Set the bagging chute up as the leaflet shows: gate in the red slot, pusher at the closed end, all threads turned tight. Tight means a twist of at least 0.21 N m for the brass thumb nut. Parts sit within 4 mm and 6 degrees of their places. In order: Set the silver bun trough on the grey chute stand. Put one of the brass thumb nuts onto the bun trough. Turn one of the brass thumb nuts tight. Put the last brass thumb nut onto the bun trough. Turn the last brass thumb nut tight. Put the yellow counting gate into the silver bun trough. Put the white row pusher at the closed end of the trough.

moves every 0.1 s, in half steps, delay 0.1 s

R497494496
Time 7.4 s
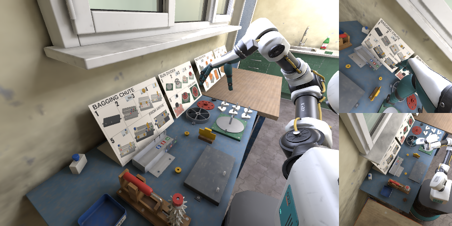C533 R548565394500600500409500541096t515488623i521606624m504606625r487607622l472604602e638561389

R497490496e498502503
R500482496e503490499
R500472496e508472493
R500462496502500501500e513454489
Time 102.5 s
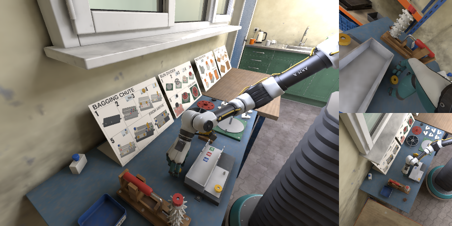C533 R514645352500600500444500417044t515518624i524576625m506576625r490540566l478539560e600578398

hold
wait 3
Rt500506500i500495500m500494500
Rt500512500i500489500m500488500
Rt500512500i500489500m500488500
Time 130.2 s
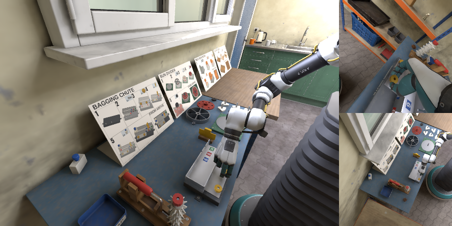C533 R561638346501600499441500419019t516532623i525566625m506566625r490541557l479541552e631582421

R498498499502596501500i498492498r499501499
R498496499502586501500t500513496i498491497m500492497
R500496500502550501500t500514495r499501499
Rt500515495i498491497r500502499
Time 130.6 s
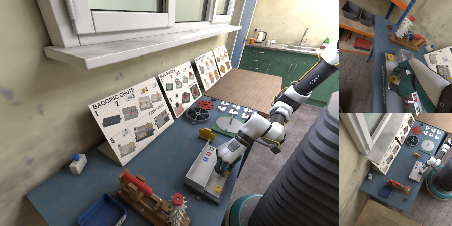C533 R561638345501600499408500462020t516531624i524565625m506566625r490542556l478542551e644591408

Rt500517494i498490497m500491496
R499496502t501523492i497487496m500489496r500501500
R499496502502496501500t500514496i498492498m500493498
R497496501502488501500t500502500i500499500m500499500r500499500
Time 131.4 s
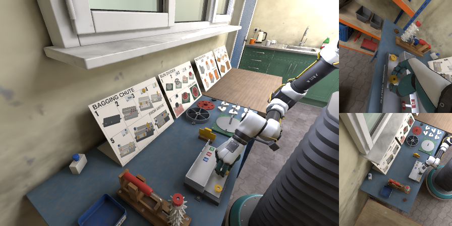C533 R560638346500600501422501437026t516527624i524569625m506569625r490542556l478542551e640589412

R499496497497406501500i500502500r500498506l501498505
R502496497497406501500r500499504l501499504
R500494496498406499500t500499500l501498504
R499494497500406500500i499500500r500500502l501499503
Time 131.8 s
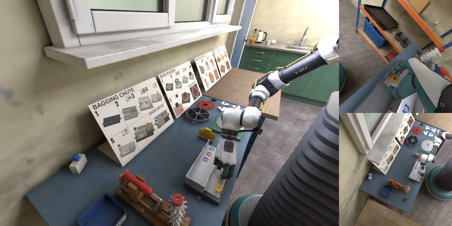C533 R560638346500600500480500402035t515522624i524572625m506572625r490541561l479540556e622577424

R499494497498402499500
R499494497498398499500r500500502l500500502
R500494496498392499500r500500502
R500494496498398499500r500500502
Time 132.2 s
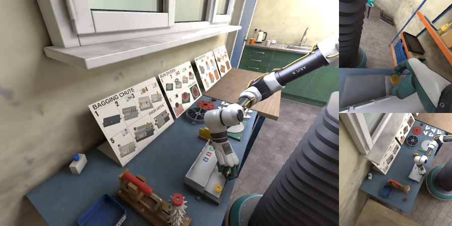C533 R560638346500600501557501418033t517524624i523572625m506572625r490541564l479538559e608579409

R499492497499436497500r500500502l500501501
Rt498496501
Rt498495501
hold
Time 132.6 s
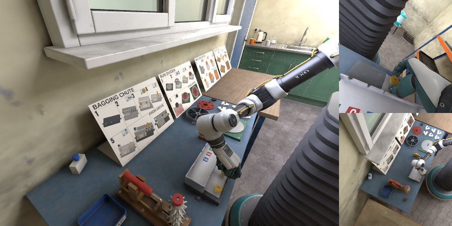C533 R560638346501600501577500436032t516525624i523572625m506572625r490541566l479539560e605582400

Rt499503500i500495500m500495500
R497496498499502502500t499505500
R497498498499504502500t500505500i500495500m500495500
R501498498498500499500t500504500i500495500m500499500
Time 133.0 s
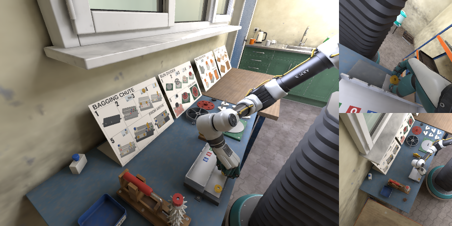C533 R560638346500600500576500435025t515528624i523568625m506568626r490541566l479539560e605582400

R503496499498496499500t501504499i500498499m500497499
R501496498500500500500t502519493i499491497m499490496r500500498l500500498
R500498500500514500500t504532486i498484495m499483493r500500497
R502496501499554502500t504533484i498483494m499482492l501500497
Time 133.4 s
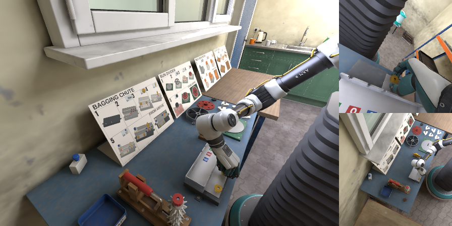C533 R560638346501600500576500434020t515532624i524566625m506566625r490541565l478539559e605581400

R503496499501590503500t504533485i497482494r500500497
R503496499500602500500t503531486r500500497l501501498
R503496499499602502500t503529488i497483495m500484494l501500498
R501496498499594502500t502526489i498485495m501486494r500500497l500500498
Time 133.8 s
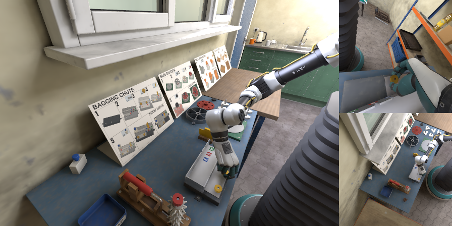C533 R560638346501600500523500403018t516533624i524566625m505566625r490541561l479540556e610577416

R501496498499592502500t502524491i498486496m501487495l500500498
R501496498499590502500t501521492i498487496m500488495r500501497l500500498
R502496497499592502500t501519493i498488497m499489496l500501498
R499498497502592501500t501518494i498489497m500490497
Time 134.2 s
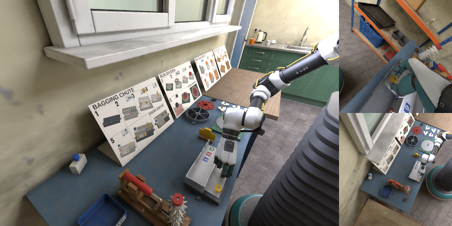C533 R560638346501600499458500409019t516532624i524566625m506566625r490541558l479540553e623577424

R499496497502598501500t501517494i498490497m500491497r499501499l500501499
R499496497502598501500t500517494r499501499l500501499
R499496497502572501500i498491497
R498496499502532501500t500518494i498490497r500501499
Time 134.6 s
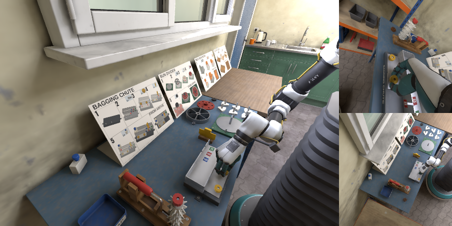C533 R561638345501600499410500457020t515531624i524565625m506566625r490542556l478541551e642590410

Rt502520493m500490496
Rt502521493i499490497
Rt502519493i499491497m500491496
R498496499502494501500t500509498i499496499m500496499
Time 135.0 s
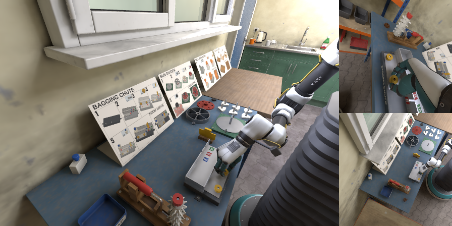C533 R561638345501600499407500464020t515531624i524565625m507565625r490543556l478542551e645592405

R498496499502486501500t499500500i499501500m500501500
R498496499502458501500t499498500i499503500m500503500
R498498499502424501500t499496500i500505500m500505500
R498498499500406500500t499493500i500506500m500506500r500499502l500499502
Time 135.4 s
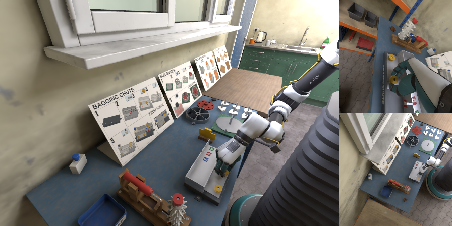C533 R560638345500600500416500445025t516528624i523568625m507568625r490543556l478542551e643590409

R498498499498404499500t499493500i500503500m500504500r500498506l500499503
R500496500498406499500t500496500m500501500r500500505l501497504
R501496498498408499500t500499500r500499503l501499505
R502496497498406499500r500500502
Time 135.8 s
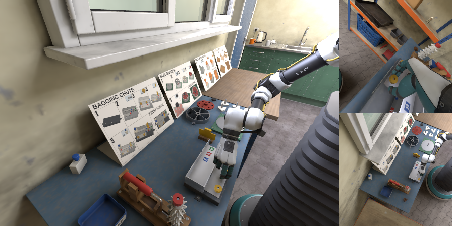C533 R560638346500600500470500405036t515521624i524572625m507572625r490542561l479539555e625579423

R502496497498404499500r500500502l500500503
R499494497498400499500r500500502
R499494497500396500500r500500502
R499494497501390498500r500500502l500500501
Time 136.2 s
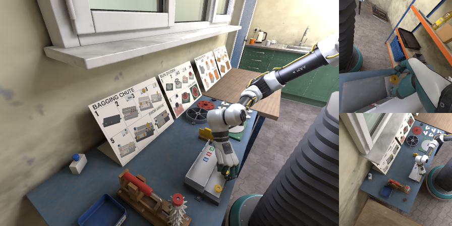C533 R560638346499600500538501407035t515522624i524572625m507572625r490541564l478539559e611577417

R501494498499412497500r500500502
R498494499499454497500r500499501
Rt498496500r500499501
R499496502500496500500
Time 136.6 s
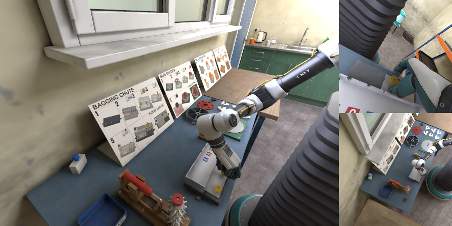C533 R560638345500600500577500436031t516525624i524572625m507572625r490540566l478539559e605582400

Rt498494500
hold
R498498499500502500500t499502501i500496500m500495500
R497498501500504500500t499503501
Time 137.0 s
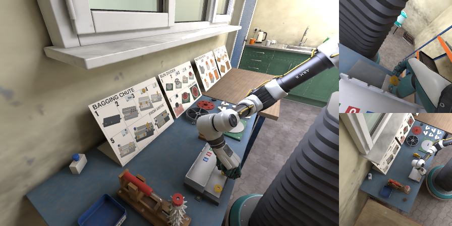C533 R560638345500600500577500436031t516525624i523571625m507571625r490540566l478539559e605582399

Ri500496500m500495500
R502496501498498499500t500504500i500496500
R503496499t500504499i500498500m500497499
R501496498500502500500t501517495i499493498m499491497r500500498l501500498
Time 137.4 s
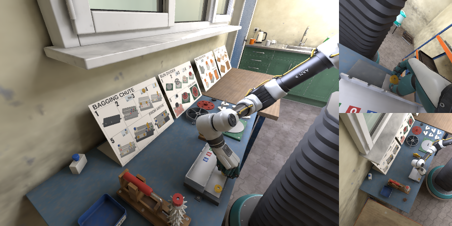C533 R560638346500600500577500436023t515529625i524567626m507568626r490540566l478539559e605581400

R503498499500528500500t503527489i498487496m499486494r500500497
R502498501500570500500t503530487i498485495m499485493r500500497l501501497
R502496501500598500500i498485495m499484493r500500497
R503496499499602502500i498484495r500500497l501500498
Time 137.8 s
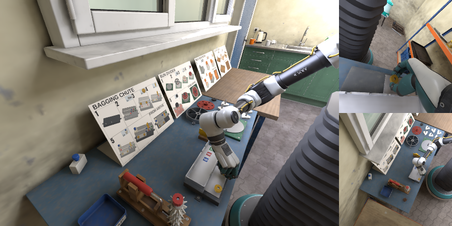C533 R560638346501600501551500414019t516533624i524566625m506566625r490540563l479540557e607579407

R503496499499598502500t503527489m500485494r500500497l500500498
R502496497499594502500t502526489i498485495r500500497l500500498
R502496497499592502500t502524491i498486496m500486495l500500498
R502496497499592502500t502522491i498488496m500487495r500501497l500501498
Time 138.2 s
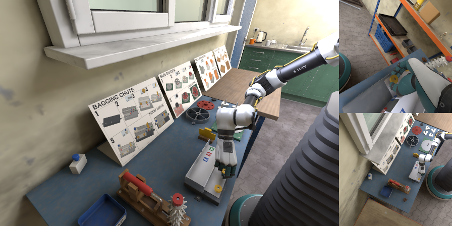C533 R560638346501600500475500403019t515532624i525566625m506566625r490540559l479540554e621576424

R502496497499592502500t501521493i498489497m500488496l500501498
R499496497502594501500t501519493m500489496
R499498497502598501500i498490497m500490496r499501499l500501499
R499496497502594501500t501518494i498491497l500501499
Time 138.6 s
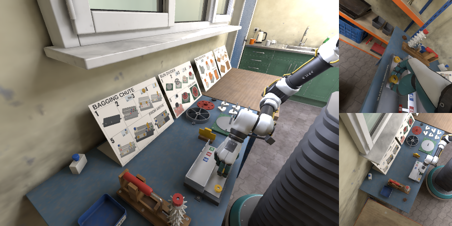C533 R561638346501600499419500441019t515531624i525566625m506566625r490541557l478541552e640588413

R499496497502558501500t501517494m500491496r500501499
Rt501519494m499490496r500502499
Rt502520493
R500496500502500501500t502522492i498490497m499489496
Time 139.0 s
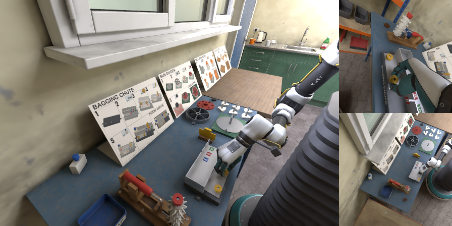C533 R561638345501600499407500464020t515531624i524565625m506565625r490543556l478542551e645592405

Rt502523492
Ri498489497
R498496499500498500500t501517495i498492498m500492497
R498496499500490500500t500505498i500498499m500498499
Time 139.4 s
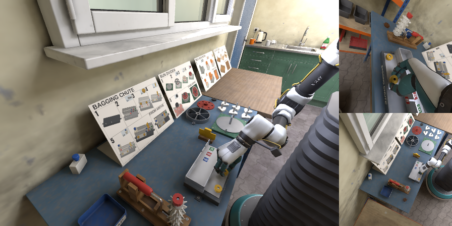C533 R561638345500600500407500464019t515531624i524565625m506565625r490543556l478542551e646592405

R498496499502476501500t500499500i500501500m500501500
R498496499502444501500t500497500i500503500m500504500
R498498499500416500500t499494500i500505500m500506500
R500498500500406500500t499493500i500506500r500499502l500500503
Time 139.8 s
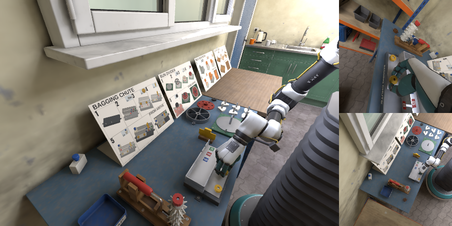C533 R560638345500600500420500439026t516527624i524568625m506568625r490543556l478542551e641589411

R500498500498404499500i500503500r500498506l500499504
R501498498499406497500t499498500r500499504l501498506
R500496496498408499500r500497504l500499503
R502496497498406499500r500498504l500500502
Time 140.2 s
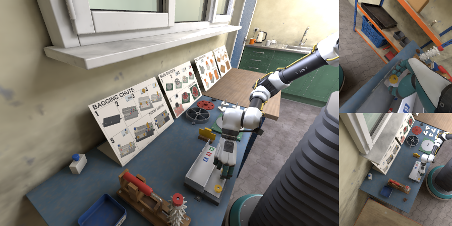C533 R560638346500600501476500403035t515522624i524572625m506572625r490541561l478540556e623578423

R501496498500402500500l500500502
R501494498499398497500
R501496498499394497500r500501502
R499496497499394497500
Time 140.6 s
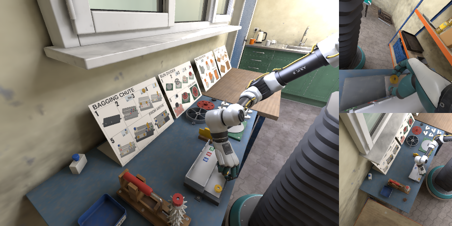C533 R560638346500600501545501411035t515522624i524572625m506572625r490539565l478540558e610577415

R499494497499430497500l501499501
R498494499499470497500t498496500
Rt498495500
R501498503500498500500
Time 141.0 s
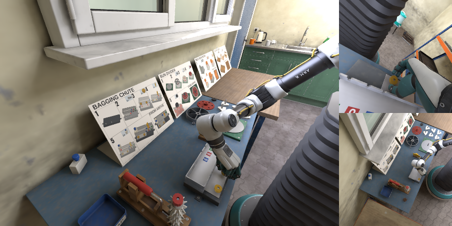C533 R560638345501600500577500436031t516526624i524572625m506572625r490540566l479539559e605582400

Rt498493501
Rt499500501i500497500m500495500
R497498501500502500500t500502500i500491500
R499498502500506500500t500504500i500496500m500495500
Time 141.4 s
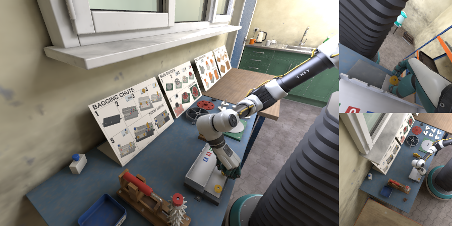C533 R560638345500600500577500436029t515526624i524570625m506569625r490540566l479539559e605582399

R502498501500502500500t500504500i500496500m500495500
R503498499500496500500t500507498i499497499m500496498r500500499
R501498498500498500500t502521493i498490497m500489495r500500497l500500498
R500498500500508500500t504534484i497483494m499483492
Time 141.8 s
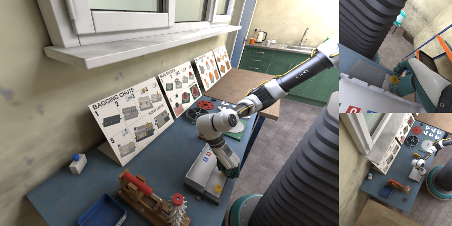C533 R560638346500600500577500436021t515530624i524566625m506566625r490540565l479539559e605582400

R502498501500546500500t505537482i497481493m499481491r500500497l501500497
R503498499500586500500t503531486i498483494m500483493r500500497
R503496499499602502500t502528488i498483495m501485494r500500497l501501498
R503496499499602502500t503530486i497483494m500484493r500500497l500500498
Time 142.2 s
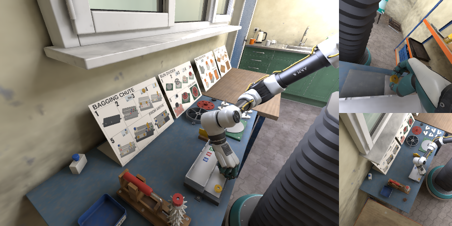C533 R560638346501600501544500410018t516532623i524566625m506566625r490540562l479539556e608579409

R503498499499596502500t503531486i497483494m499483493r500500497l500500498
R501498498499594502500t503528488i497484495m499484494l500500498
R501496498499590502500t502525490i498485495m500486494r500501498l500501498
R501496498499588502500t501517494i498489497m501490496r500501498l500501498
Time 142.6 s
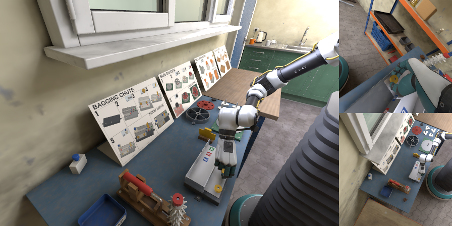C533 R560638346501600500476500403018t516532623i524566625m505565625r490540559l479540553e619576423

R501498498500588500500t500514496i498491498m501492497
R499498497502594501500t500514496r499501499l500501499
R499498497502600501500t500514496i498492498l500501499
R501496498502582501500t500515495r500502499
